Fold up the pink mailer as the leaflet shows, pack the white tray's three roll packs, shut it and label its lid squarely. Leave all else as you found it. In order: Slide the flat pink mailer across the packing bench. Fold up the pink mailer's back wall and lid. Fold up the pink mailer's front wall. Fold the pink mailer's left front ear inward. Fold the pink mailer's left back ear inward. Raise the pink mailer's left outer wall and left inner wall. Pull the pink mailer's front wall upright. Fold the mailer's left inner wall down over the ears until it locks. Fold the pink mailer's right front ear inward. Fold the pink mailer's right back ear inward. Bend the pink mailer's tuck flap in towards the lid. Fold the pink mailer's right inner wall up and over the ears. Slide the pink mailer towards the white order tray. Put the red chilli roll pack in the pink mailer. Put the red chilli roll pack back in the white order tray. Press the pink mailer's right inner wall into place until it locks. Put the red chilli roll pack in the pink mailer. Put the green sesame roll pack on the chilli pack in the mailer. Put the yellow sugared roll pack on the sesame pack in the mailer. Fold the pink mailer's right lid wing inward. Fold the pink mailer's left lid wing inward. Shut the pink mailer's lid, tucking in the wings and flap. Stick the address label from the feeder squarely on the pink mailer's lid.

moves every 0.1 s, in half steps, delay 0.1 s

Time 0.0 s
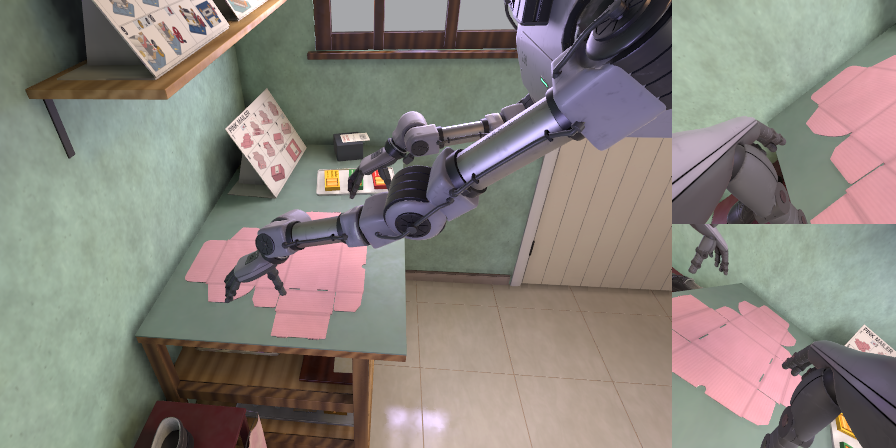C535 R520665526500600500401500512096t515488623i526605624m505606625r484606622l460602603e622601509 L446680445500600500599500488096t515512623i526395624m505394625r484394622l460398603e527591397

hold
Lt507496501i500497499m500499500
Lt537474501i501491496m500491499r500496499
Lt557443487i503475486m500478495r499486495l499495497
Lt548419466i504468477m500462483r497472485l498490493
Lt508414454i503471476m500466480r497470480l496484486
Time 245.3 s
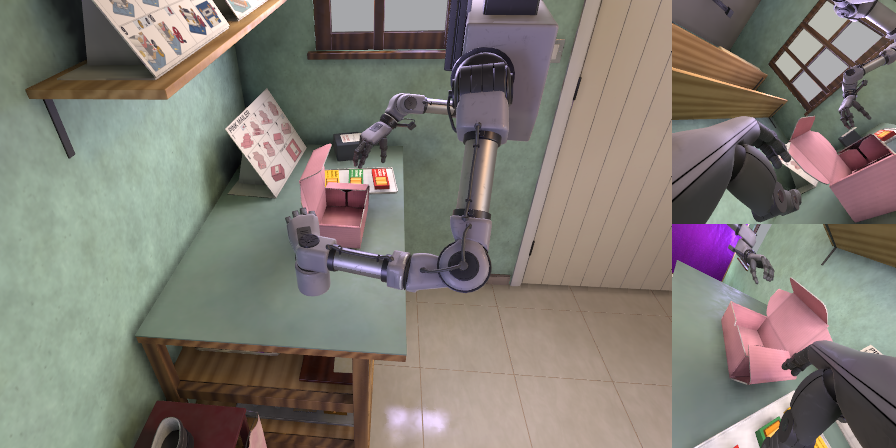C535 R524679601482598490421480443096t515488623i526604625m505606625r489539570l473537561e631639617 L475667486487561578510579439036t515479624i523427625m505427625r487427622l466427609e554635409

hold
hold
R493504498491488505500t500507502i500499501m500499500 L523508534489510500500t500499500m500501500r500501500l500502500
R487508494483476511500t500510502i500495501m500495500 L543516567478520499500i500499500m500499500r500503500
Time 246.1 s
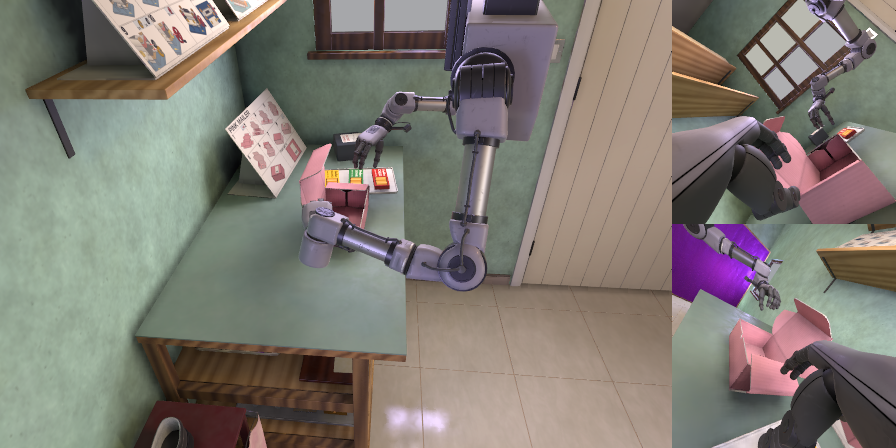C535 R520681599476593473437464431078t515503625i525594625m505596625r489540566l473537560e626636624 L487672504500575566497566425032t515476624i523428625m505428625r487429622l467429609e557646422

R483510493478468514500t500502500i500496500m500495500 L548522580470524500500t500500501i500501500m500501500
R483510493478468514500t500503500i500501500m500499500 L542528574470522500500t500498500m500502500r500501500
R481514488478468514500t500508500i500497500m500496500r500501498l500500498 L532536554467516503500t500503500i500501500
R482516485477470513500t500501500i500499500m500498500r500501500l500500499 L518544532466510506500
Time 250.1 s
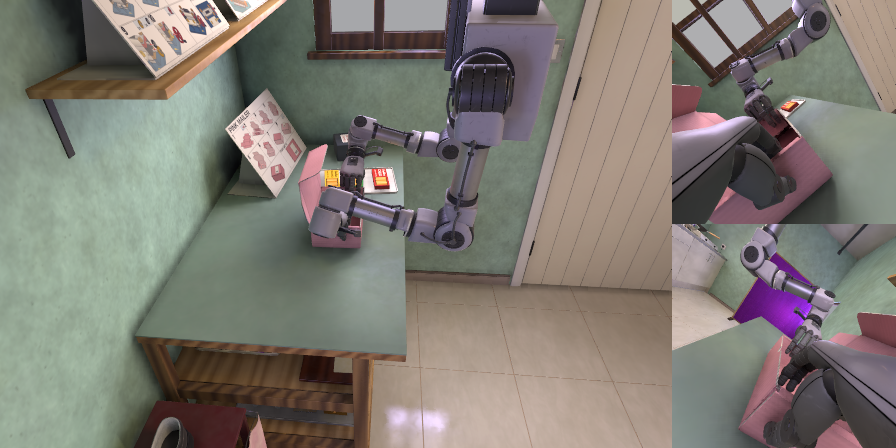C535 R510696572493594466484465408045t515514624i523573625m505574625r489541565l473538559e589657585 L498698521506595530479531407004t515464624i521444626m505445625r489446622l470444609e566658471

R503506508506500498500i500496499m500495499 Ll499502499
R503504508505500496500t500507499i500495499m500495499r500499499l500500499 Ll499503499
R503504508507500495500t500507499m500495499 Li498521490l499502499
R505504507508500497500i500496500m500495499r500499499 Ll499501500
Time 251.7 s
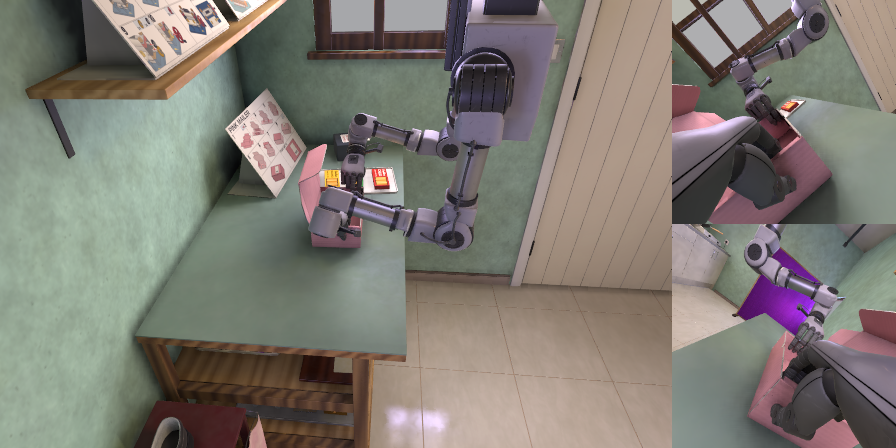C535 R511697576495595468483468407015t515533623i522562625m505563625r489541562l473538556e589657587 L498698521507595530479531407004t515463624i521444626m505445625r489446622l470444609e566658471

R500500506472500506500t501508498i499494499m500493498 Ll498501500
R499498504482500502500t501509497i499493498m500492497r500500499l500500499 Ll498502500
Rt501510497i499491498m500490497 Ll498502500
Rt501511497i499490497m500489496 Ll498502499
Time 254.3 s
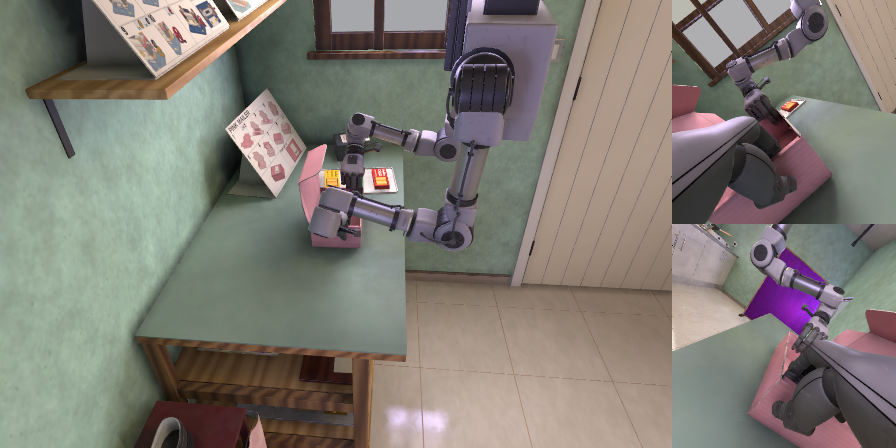C535 R511697576496595470488469406005t515537623i521556625m505557625r488542557l472540551e587657585 L498698521507595530479531407004t516463624i521444626m505445625r489446621l470444609e566658471

R502498506463502505500 Ll497501500
R499498504476502504500
R500498500492500501500
R499498496512500498500
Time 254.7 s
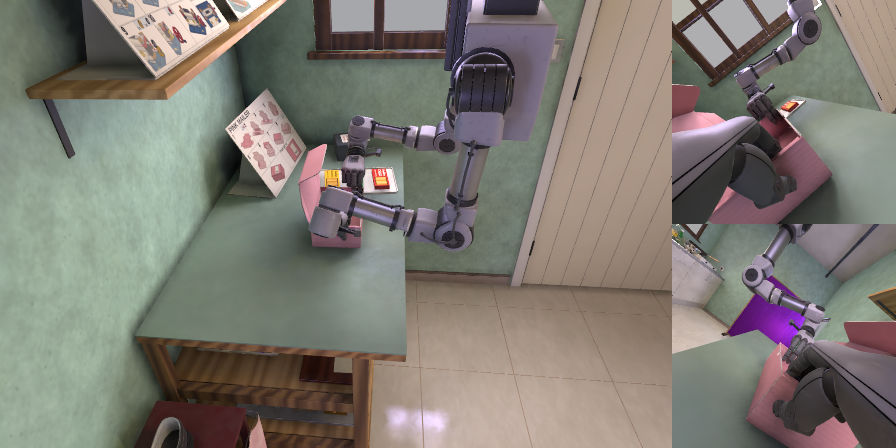C535 R511697576494588452488452413005t515538622i521558625m505557626r488542557l472540551e588655595 L498698521507595530479531407004t516463624i521444626m505445625r489446621l470443609e565658471

R499498492526500497500
R499500492535500496500
R499502492537500495500
R499504492535500496500
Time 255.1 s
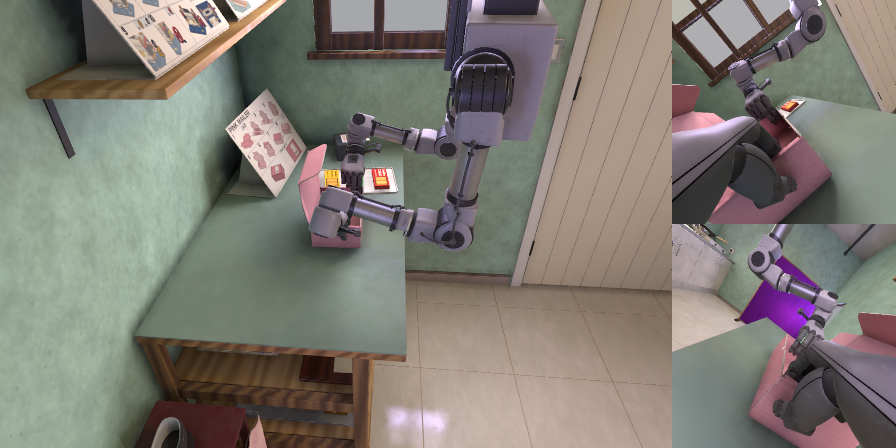C535 R511697576496595470487470406004t515538622i521556625m505557625r488542557l472540551e588657588 L498698521507595530479531407004t516463624i521444626m505445625r489446621l470444609e565658471

R500504494532500495500
R501502496519500495500
hold
hold
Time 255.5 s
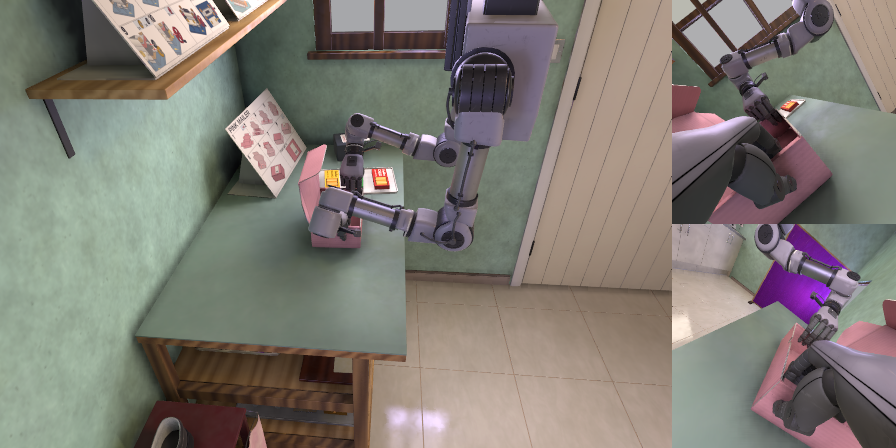C535 R510697576498599487487487402004t515537622i521556624m505556625r488542557l472540551e585657577 L498698521507595530479531407004t516463624i521444626m505445625r489446621l470444609e566658471

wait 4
R503502501
hold
hold
R503504501
R503508501500500500500
R503514501 Lt503470486i498522489m500509496
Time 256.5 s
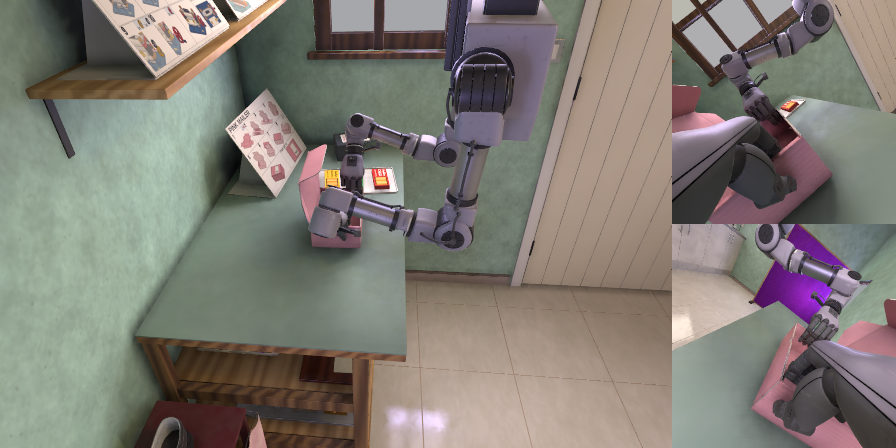C535 R511697576499599487487487402004t515538622i521556624m505556625r488542557l472540551e585657577 L498698521507595530479531407004t516463624i521444626m505445625r489446621l470444609e566658471

R503516501
R503516501
Rt504527487i499485493m500485492r500501499
hold
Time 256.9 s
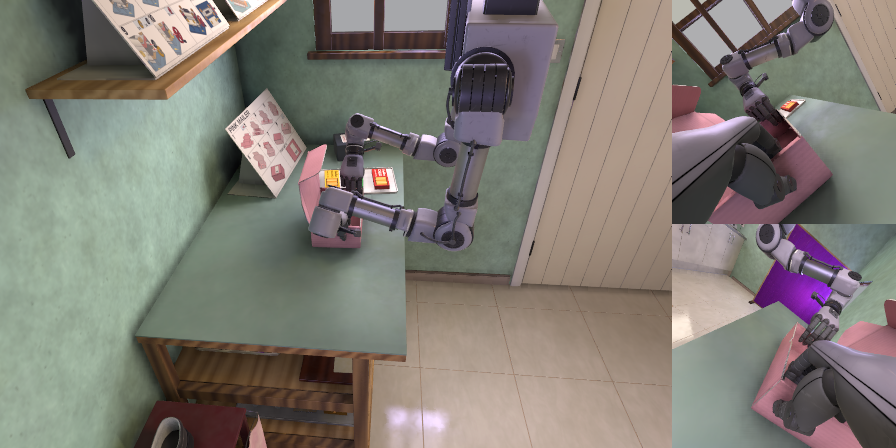C535 R510698576498599487487487402003t515538622i521556624m505556624r488543556l472540551e585657577 L498698521506595530479531407004t516463624i521444626m505445625r489446621l470444609e566658471

hold
R503518501t503520491i499489496m500489495
R503520501t502515494i499492497m500491496
R503522501t502512496i499494498m500493497
R503522501499502498500t501509497i500495498m500494498
R503522501t501507498i500496499m500495499
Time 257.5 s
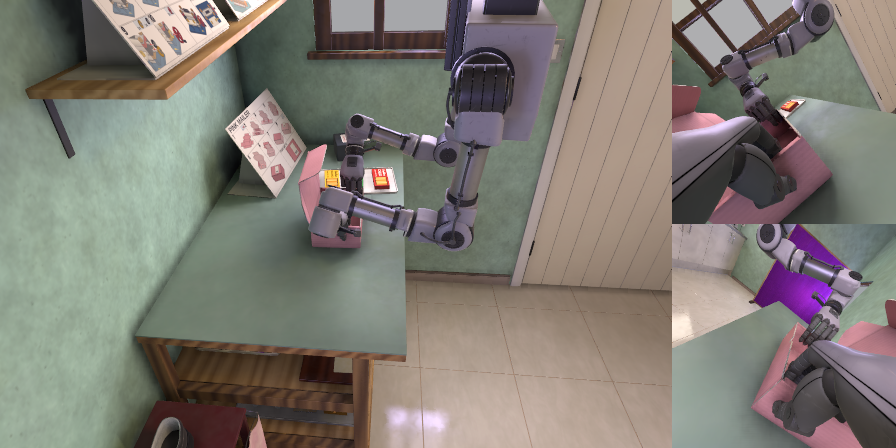C535 R510698576497599487488487402004t515537622i521556624m505556624r488544555l472540551e585657577 L498698521506595530479531407004t516464624i521444626m505445625r489446621l470444609e566658471

Rt501506499m500496499
Rt501505499i500497499
hold
Rt500505499m500497499
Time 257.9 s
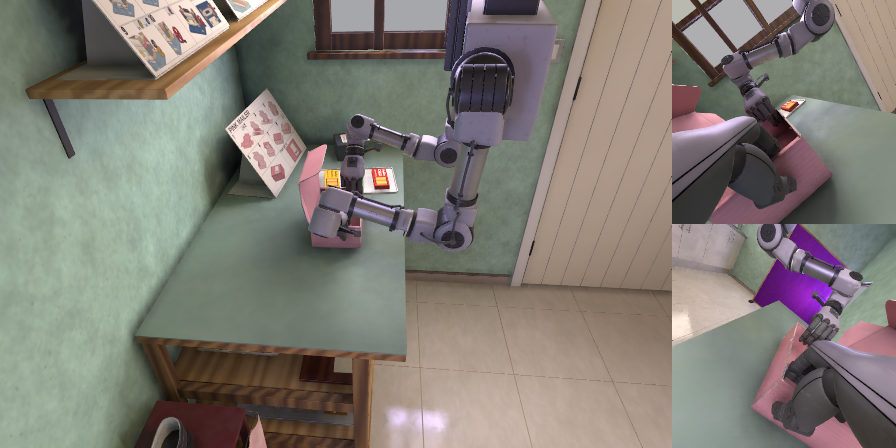C535 R510698575497599487487487402006t515536623i521556625m505556625r488544555l472540551e585657577 L498698521506595530479531407004t516463624i521444626m505445625r489446621l470444609e566658471

hold
Rt500503499i500498500
Rt500502499i500499500m500498499r500499501
R503520503t500501500m500499500r500499502l500499501
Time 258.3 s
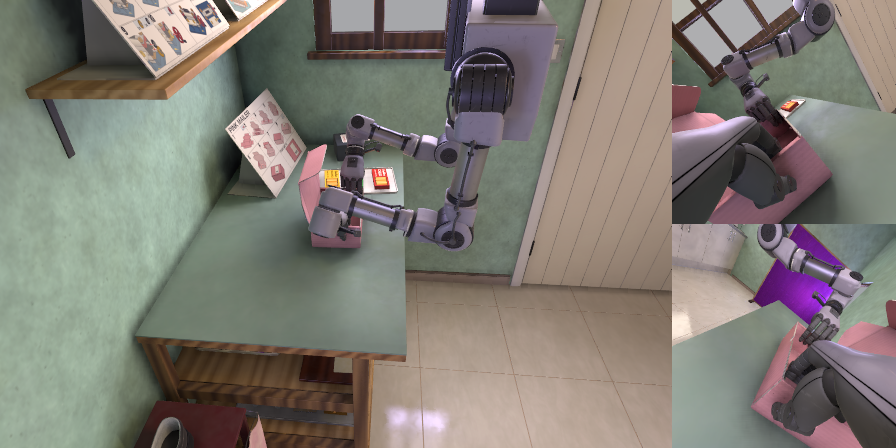C535 R510698575496599487487487402006t515535623i521556624m505556625r488544555l472540551e586658576 L498698521507595530479531407004t516463624i521444626m505445625r489446621l470444609e566658471

Rt500501500i500500499r500498503
Rt500501500r500498504l500499502 Lt502471487l500501500
R504520501t501500500i500500501l500499502
Rm500499499r500499505l500499502
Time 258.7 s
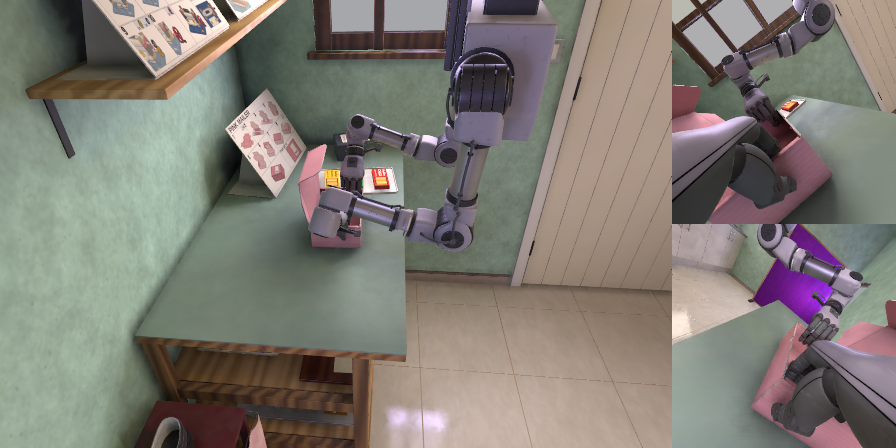C535 R510698576496599487487487402008t515534623i521557624m505557625r488542556l472539552e586658577 L498698521506595530479531407004t515463624i521444626m505445625r489446621l470444609e566658471

Ri500499500r500499505
Rt500501500i500498499m500498499l500500501
Ri500499500m500498500r500500502 Lt501477491i499517493m500507497r500503499l500501500
R504512501t500501500m500499500r500500501 Lt500492498i500506498m500502499r500501500
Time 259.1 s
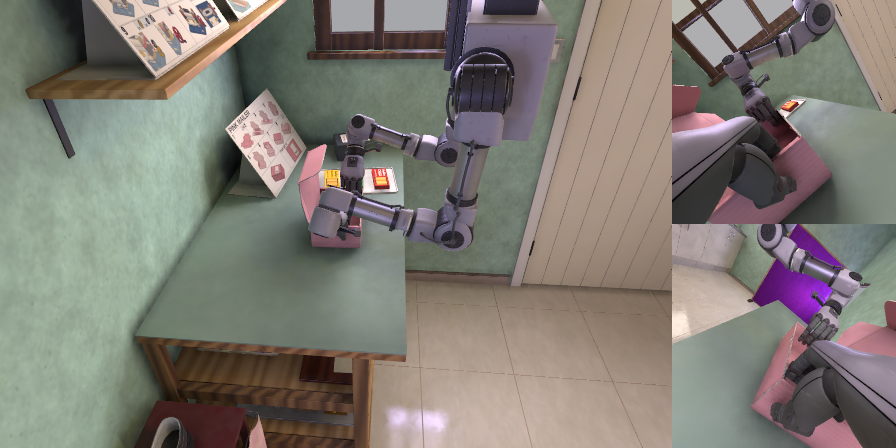C535 R510698576495599487487486402008t516534624i521557625m505557625r488541557l473538555e586658577 L498698521506595530479531407004t515464624i521444626m505445625r489446621l470444609e566658471

R504506501t500499500i500501500m500501500r500501500l500500499 Lt500501500i500499500m500499500r500499500l500499500
R504496499495500493500
R506490498492500496500t500498500i500502500m500501500 Lt500501500l500499500
R502490499493500498500t500498500i500502500m500502500 Li500500499m500499500r500499500l500498500
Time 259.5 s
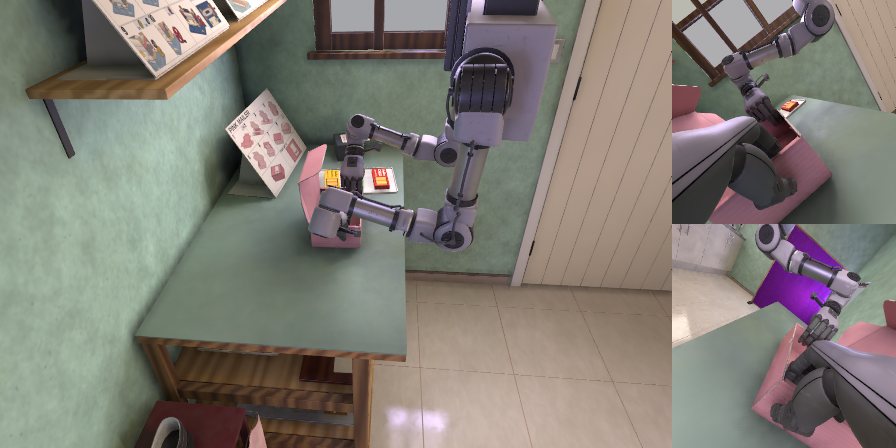C535 R511698575498599485487485402010t515533624i521558625m505558625r488542556l473539554e586658577 L498698521507595530479531407008t515466624i521442626m505444626r488444622l470443609e566658471

Rt500497500i500504500m500504500 Lt500503500i500498500m500497500r500497500l499497500
Rt500495500i501507500m500506500r500498504l500499502 Lt500506500i501493500m500493500r499492500l499493500
Rm500505500r500499505l500499504 Lt500509499i501489499m500491499r499492500l498493500
R500500500t500498500r500499505l500499504 Lt500505500i501493500m500493500r499492500l499493500
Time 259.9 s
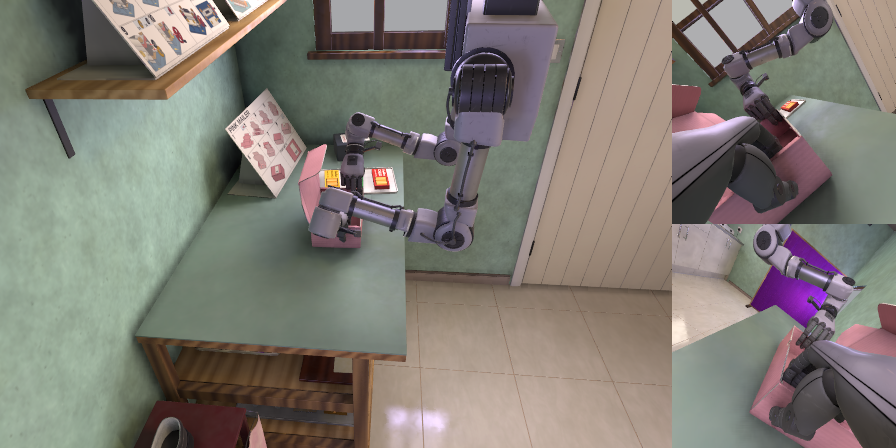C535 R511697575498599483487483402020t515529624i522564625m505563625r488541559l473538555e586657579 L498698521507595530479531407017t515470624i522437626m505439625r488439622l469438609e566658471

Rt500500501r500499505l500500503 Li500497500
Rm500501500r500499504l500500502 Li500501500
Rr500500503 Lt500499500
hold
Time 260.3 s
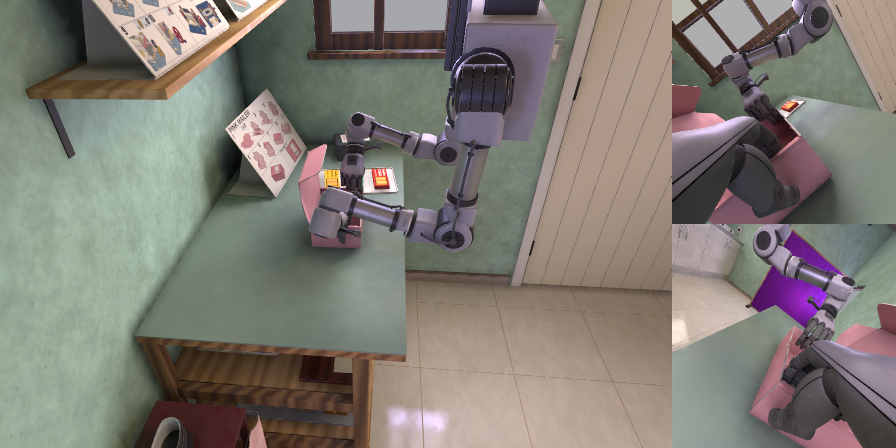C535 R511697575498599483487483402023t515528625i522566625m505566625r489540565l473537559e586657579 L498698521507595530479531407025t515474624i522433625m505433625r487433622l468432609e566658471

Rr500500501
hold
R499502498
hold
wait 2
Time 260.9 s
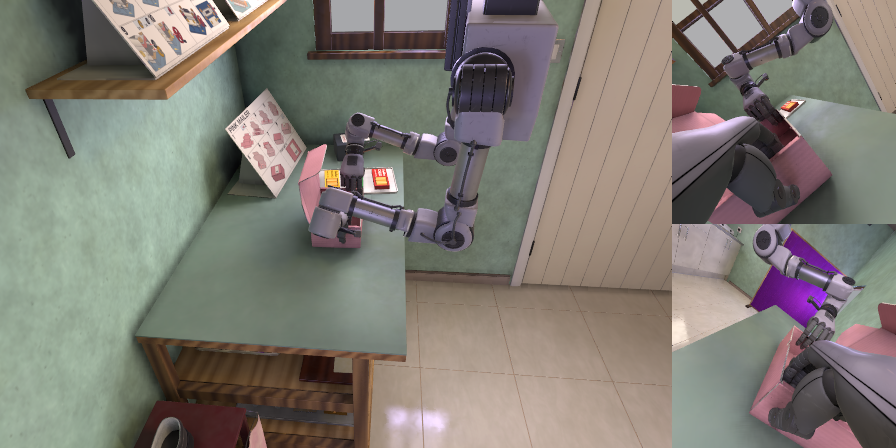C535 R511697575498599483487483402023t515528625i522566625m505566625r489540566l473537559e586657579 L498698521507595530479531407025t515473624i522433625m505433625r487433622l468432609e566658471

R498458505488502502500t500499500i500501500m500501500 L497454499504498499500t500502500i500498500m500498500r500498500l500498500
R500420511479504506500t500495500i500505500m500505500 L494410496508496497500t500506500i500495500m500494500r500494500l499495500
R504416524481512507500t500492500i501508500m500508500 L490400491518496498500l499495500
R512438528488524507500t500492500i501508500m500508500 L489416481526496497500i500497500
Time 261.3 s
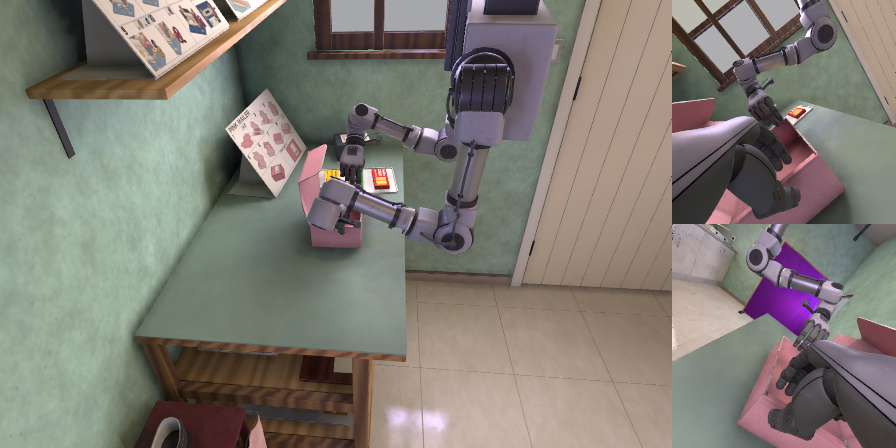C535 R510686576495597475485474405029t515525625i522569625m505569625r489540566l473537559e587657585 L497686521507594534481535408032t515477624i523430625m505429625r487429622l467429609e565658469

R517458530493532505500 L479440454532490495500
R520476533497534503500 L463462433535482496500
R519488536499536503500 L451476418535476498500
R519492536501536502500 L450480414533474498500
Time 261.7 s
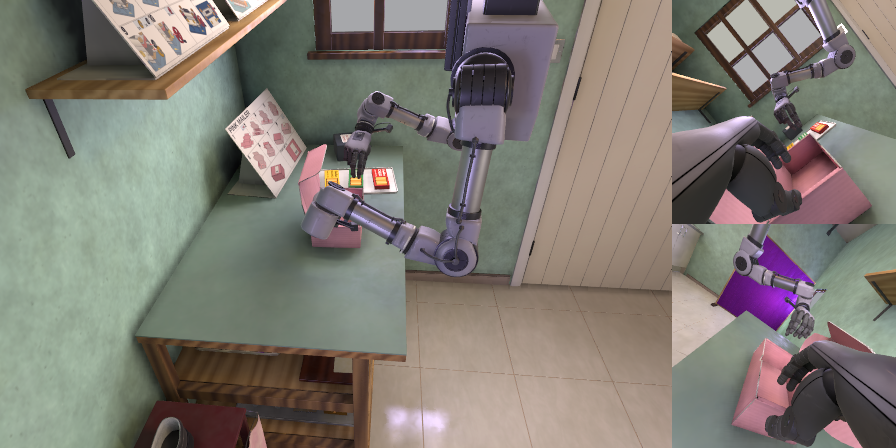C535 R513679583486595473466470411042t515519625i523575625m505575625r489540566l473537559e600654599 L492674512505584554490554417036t515479624i523428625m505427625r487427622l466427609e561655445

R520494537502536499500 L450482414532474499500
R520498537502536499500 L448482415532474499500
R521500535503536497500 L445484413532474499500
R523502534505536496500 L448484417530474500500
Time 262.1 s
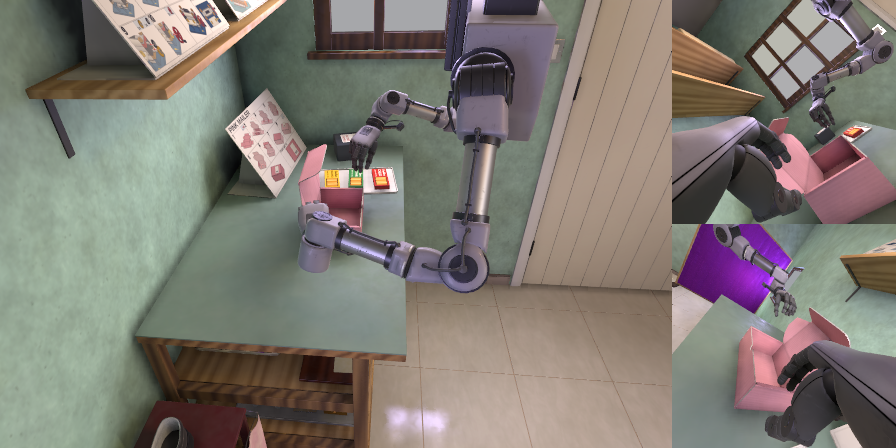C535 R517678591481596479444471422042t515519625i523576625m505576625r489540566l473537559e615648609 L481669495494570571504572430036t515479624i523428625m505427625r487427622l466427609e556642417

R521504535504534494500 L466490446519482500500
R521506535504534494500 L486498479
R522508537506534494500 L497502499
R522508532506532494500
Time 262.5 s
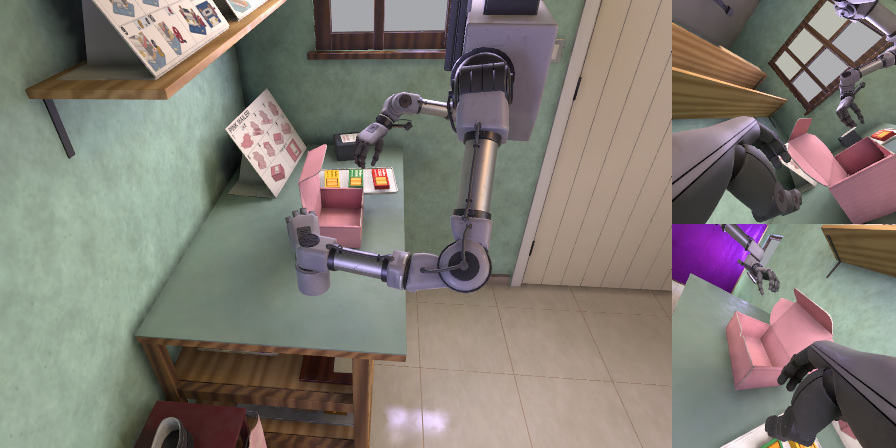C535 R521678598481597487425477438042t515519625i523576625m505576625r489540566l473537559e627642615 L475667487487562578510579439036t515479624i523428625m505427625r487427622l466427609e554635409

R513506519502520495500
R505502507501508497500
hold
hold
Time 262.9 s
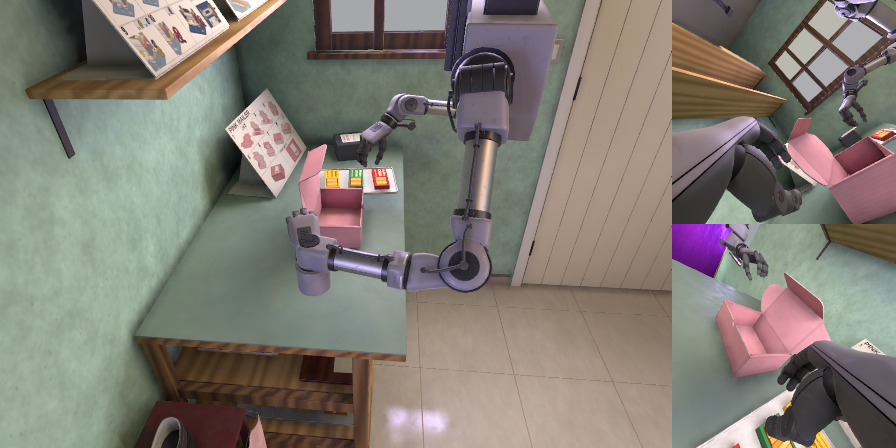C535 R524679602482598491417480447042t515519625i523576625m505576625r489540566l473537559e632639615 L475667486487562578510579439036t515479624i523428625m505427625r487427622l466427609e554635408

L500500500
hold
hold
L498500501
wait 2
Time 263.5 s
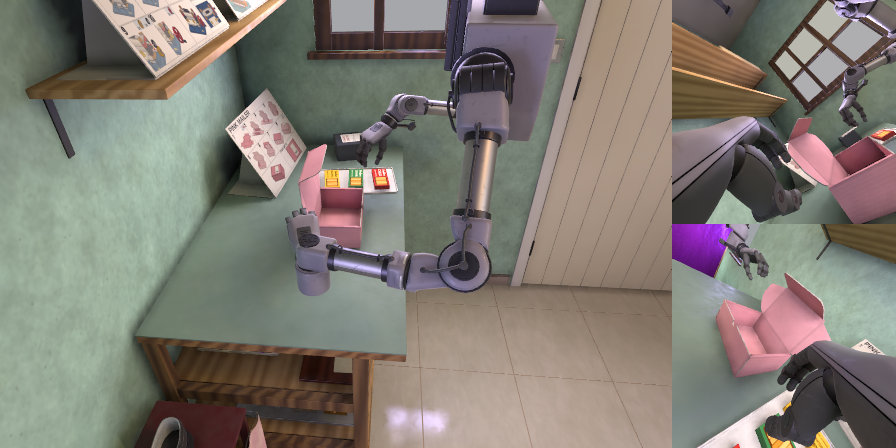C535 R524679602482598491417480447042t515519625i523576625m505576625r489540566l473537559e632639615 L475667486487562578510579439036t515479624i523428625m505427625r487427622l466427609e554635409

hold
Rt500499500i500501500
Rt500493501i501509502m500505501r500499505l500500501
Rt500482501i502518502m500515502r500502526l501497514
Rt500475499i502525499m500523501r498529550l499511539
Rt500477497m500522499r496557547l492543546
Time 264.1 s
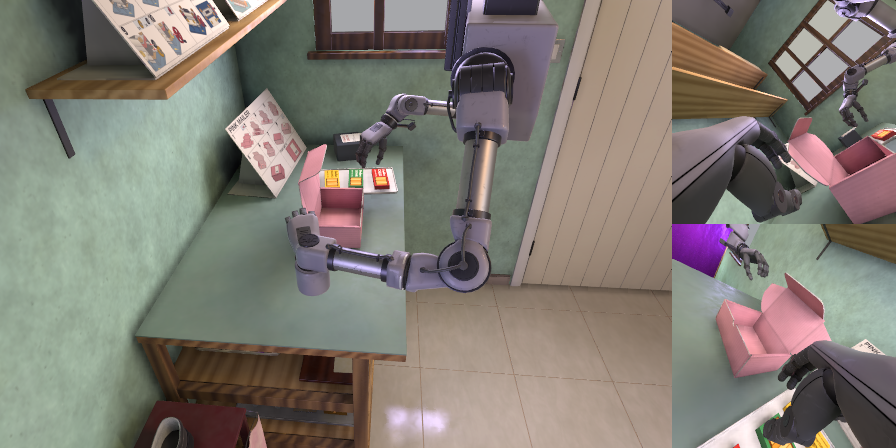C535 R524679602482598491417480447059t515511626i524586628m505582627r489538576l473536564e632639615 L475667486487562578510579439036t515479624i523428625m505427625r487427622l466427609e554635409

Ri501511497m500516498r495556526l487563526
Rr497532506l490547505
Rr499515498l495524494
Rr499509498
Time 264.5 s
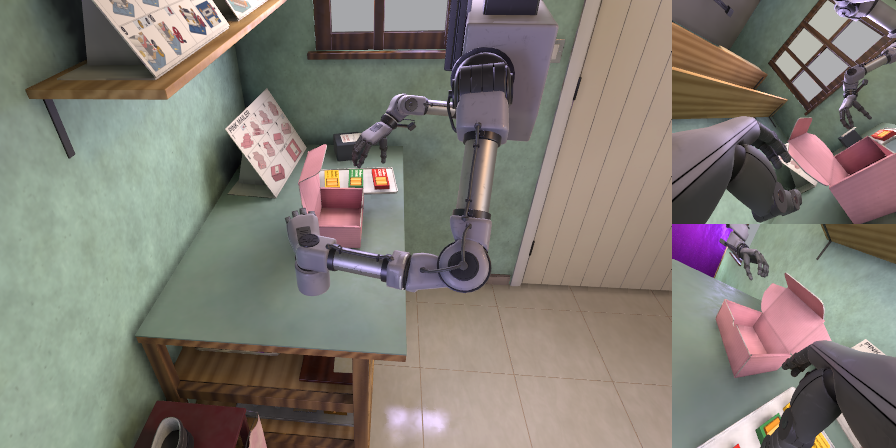C535 R524679602482598491417480447096t515488623i526605625m505606625r485598624l462593607e632639615 L475667486487562578510579439036t515479624i523428625m505427625r487427622l466427609e554635409

R505506507501508497500t500508501i500496501m500496500r500501498l501494503
R514514521502520493500t500510501i499493501m500493500r501494500l501493503
R519522529501528491500i499491500m500490500r501490500l501493503
R520524533503530490500t500506500i499494499m500490500r500495500l500499500
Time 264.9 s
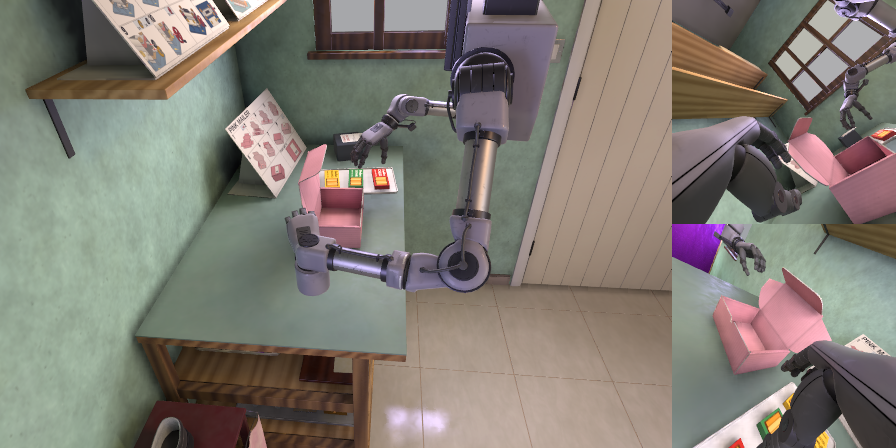C535 R525681604484598492414482453091t515495624i525598627m505602625r484601622l462594607e633639614 L475667486487562578510579439036t515479624i523428625m505427625r487427622l466427609e554635409

R521526535502530489500t500505500i500496498m500495500r500496500l500501500
R519526534502530489500i500501499m500496500r500496500 L500500500
R519528536502532489500i500501500m500499500
R520526533502532489500i500499500m500498500
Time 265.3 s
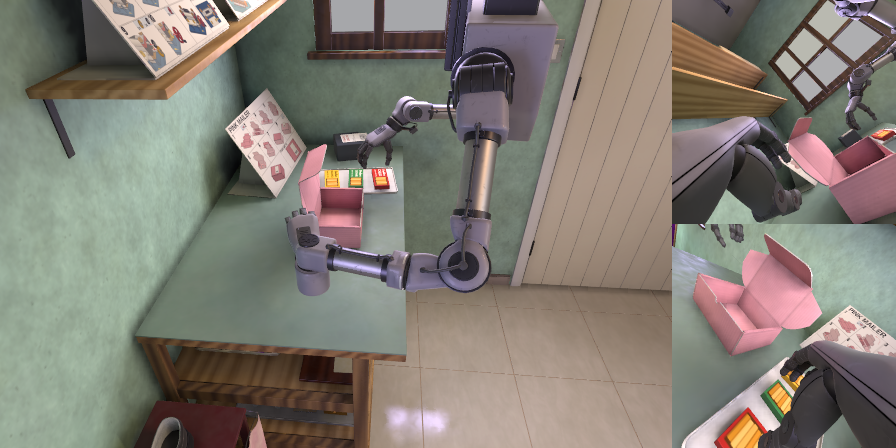C535 R529686611490599496405490472077t515501624i525593625m505593625r485594622l463591608e637638613 L475667486487562578510579439036t515479624i523428625m505427625r487427622l466427609e554635409

R520526533504532488500m500499500
R521526535504532488500
R516520526503524490500
hold
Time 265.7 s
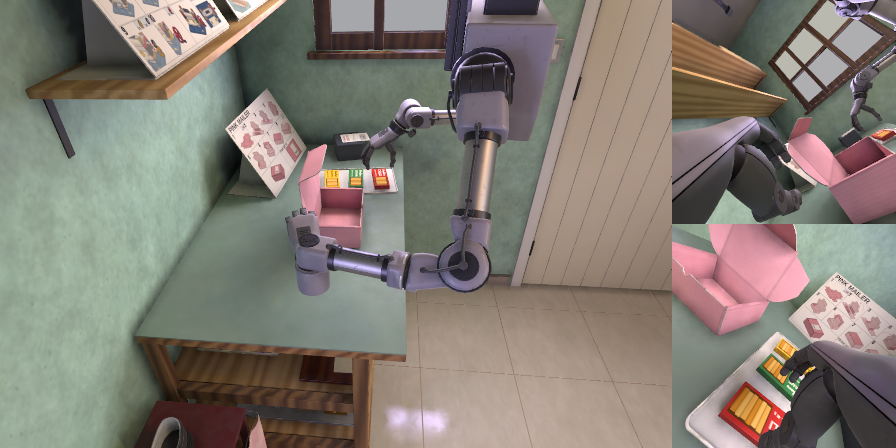C535 R534691618498600499400498495075t515502624i525592625m505592625r485592622l463591608e639639609 L475667487487562578510579439036t515479624i523428625m505427625r487427622l466427609e554635409

R501502504
hold
hold
R500522500
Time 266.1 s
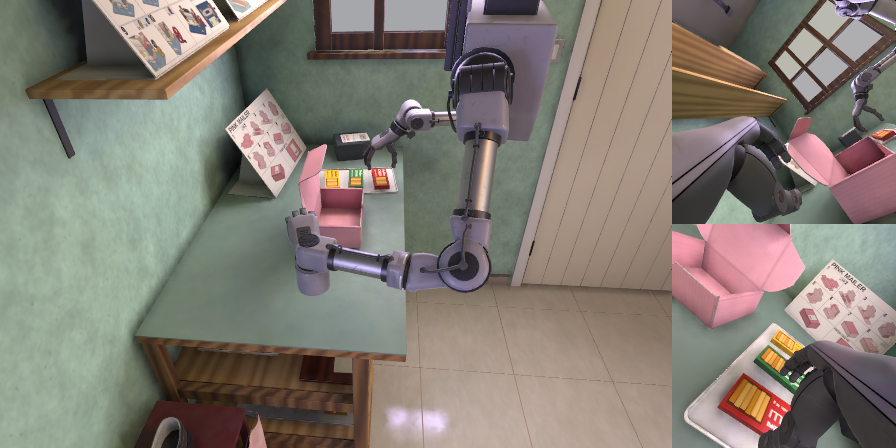C535 R535693620500600500400500499075t515502624i525592625m505592625r485592622l463591608e639639608 L475667487487562578510579439036t515479624i523428625m505427625r487427622l466427609e554635409

R498544501
R499556498
R500552500
R501542502
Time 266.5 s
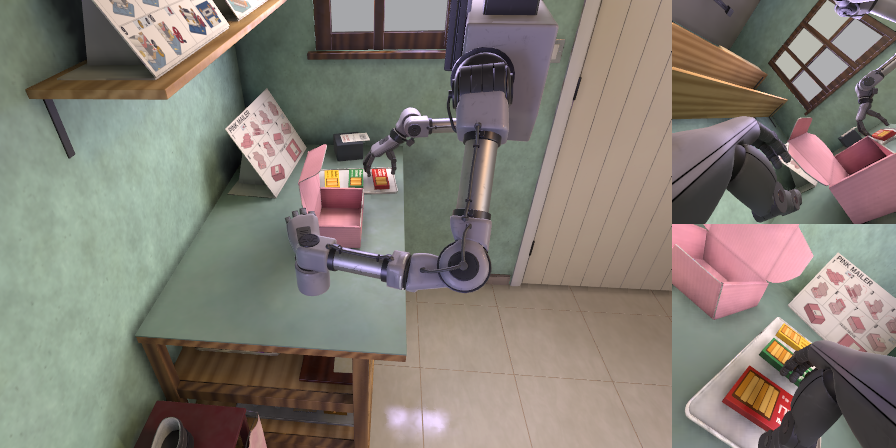C535 R535700620500600500400500499075t515502624i525592625m505592625r485592622l463592608e637642603 L475667486487562578510579439036t515479624i523428625m505427625r487427622l466427609e554635409

R501526502
hold
hold
R500500500
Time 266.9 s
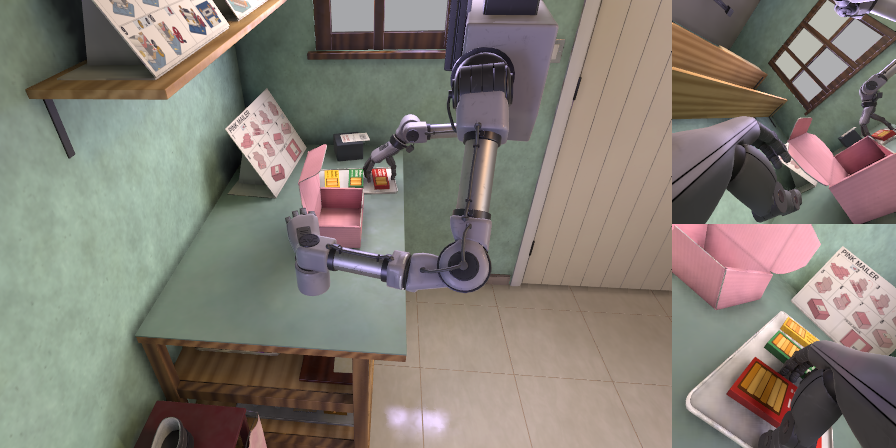C535 R535706620500600500400500499075t515502624i525592625m505592625r485592622l463592608e636645600 L475668487487562578510579439036t515479624i523428625m505427625r487427622l466427609e554635409

Rt500505500i500496500m500496500r500497500l500498501
Rt500509500i499493500m500493500r501493500l501495501
Rt500511500i499490500m500490500r501491500l502492501
Rt500511500i499490500m500490500r501490500l502491500
Rt500511500i499489500m500490500r501490500l501493499
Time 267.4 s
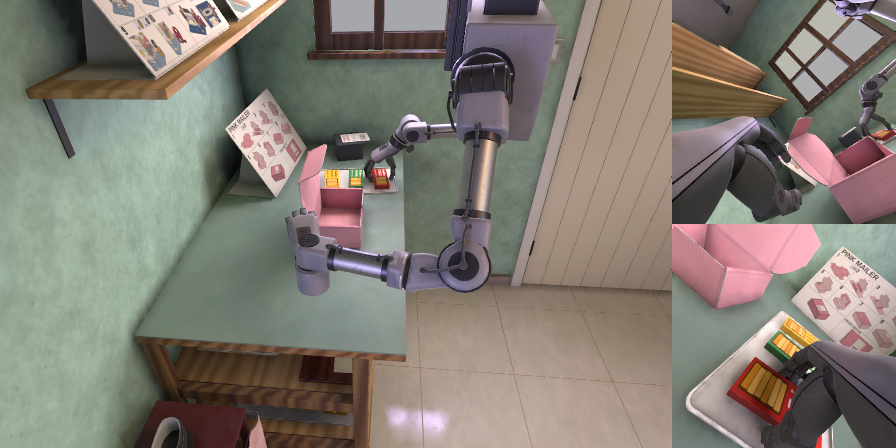C535 R535706620500600500400500499060t515510624i524584625m505585625r486585622l464584611e636645600 L475667487487562578510579439036t515479624i523428625m505427625r487427622l466427609e554635409

Rt500499500i500499500m500500499r501494500
Rt500506500i500499500m500501500r500499500
Rt500513499i500497500m500500499r500499500
Rt501517498i500494499m500497499
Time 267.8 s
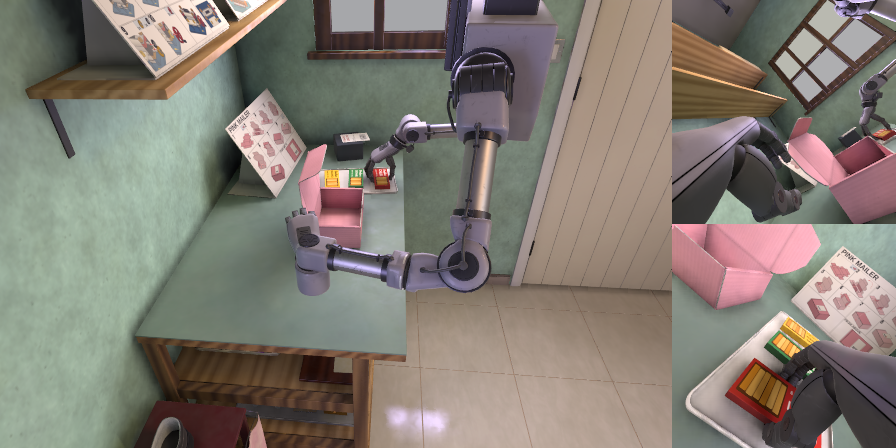C535 R535706620500600500400500499053t515512624i523580626m505581625r486580622l466577610e636645600 L475667487487562578510579439036t515479624i523428625m505427625r487427622l466427609e554635409

Rt501514498
Rt501515498i499491499m500495500r500498499l500498500
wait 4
R500498500
hold
hold
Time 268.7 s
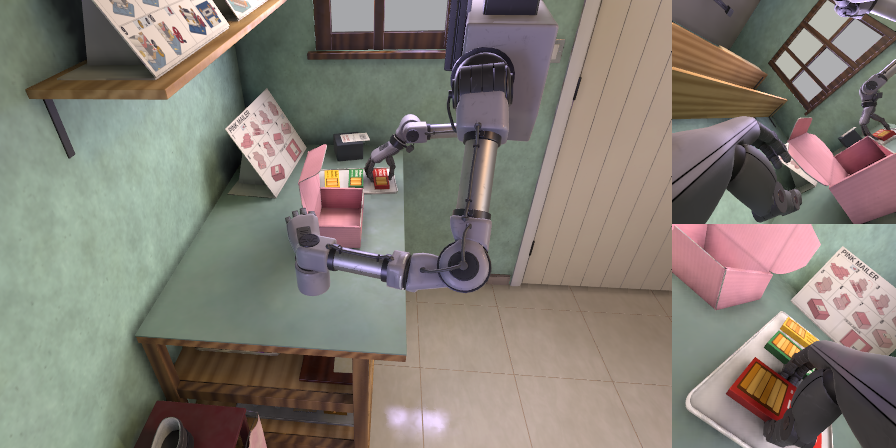C535 R535706620500600500400500499051t515514624i523580625m505580625r486580622l466575610e636645600 L475667487487562578510579439036t515479624i523428625m505427625r487427622l466427609e554635409

hold
R500460500
R497418503500504500500
R485402512500514500500
R475414518500524500500
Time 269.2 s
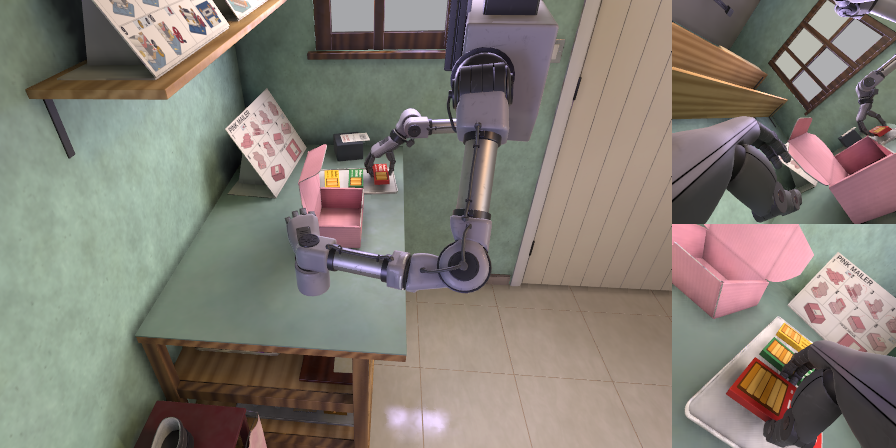C535 R535697620500600500400500500051t515514624i523580625m505580625r486580622l466575610e638642604 L475667486487562578510579439036t515479624i523428625m505427625r487427622l466427609e554635409

R467424520500530500500
R468434522500532500500
R480462516500522500500
R491486505
